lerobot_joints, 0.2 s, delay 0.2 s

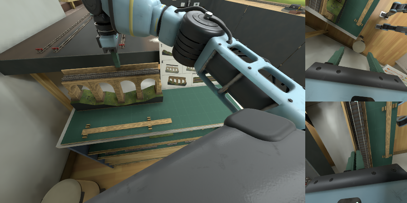R joints 130 5 -87 45 95 -101 -31, 640 -74 231, 0 -1 -100, -95 31 -1, 4. L joints -29 137 81 91 -65 103 -40, 504 248 320, 0 0 -100, -100 0 0, 70. Torso joints 394. Base. Head -26 50. Camera 188 -33 473, 58 -28 -77, -43 -90 0
{"right_j1.pos": 129.8, "right_j2.pos": 4.6, "right_j3.pos": -87.0, "right_j4.pos": 44.9, "right_j5.pos": 95.4, "right_j6.pos": -101.3, "right_j7.pos": -30.9, "right_grip.pos": 3, "left_j1.pos": -29.1, "left_j2.pos": 137.4, "left_j3.pos": 81.1, "left_j4.pos": 91.4, "left_j5.pos": -65.5, "left_j6.pos": 103.2, "left_j7.pos": -40.1, "left_grip.pos": 63, "t1.pos": 394.2, "forward.pos": 0.0, "left.pos": 0.0, "turn_left.pos": 0.0, "pan.pos": -25.6, "tilt.pos": 50.0}

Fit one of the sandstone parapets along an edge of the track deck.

{"right_j1.pos": 129.0, "right_j2.pos": 4.2, "right_j3.pos": -87.1, "right_j4.pos": 44.3, "right_j5.pos": 95.1, "right_j6.pos": -101.0, "right_j7.pos": -31.2, "right_grip.pos": 0, "left_j1.pos": -29.1, "left_j2.pos": 137.3, "left_j3.pos": 81.1, "left_j4.pos": 91.4, "left_j5.pos": -65.5, "left_j6.pos": 103.2, "left_j7.pos": -40.1, "left_grip.pos": 63, "t1.pos": 394.2, "forward.pos": 0.2, "left.pos": -0.1, "turn_left.pos": 0.0, "pan.pos": -25.5, "tilt.pos": 50.0}
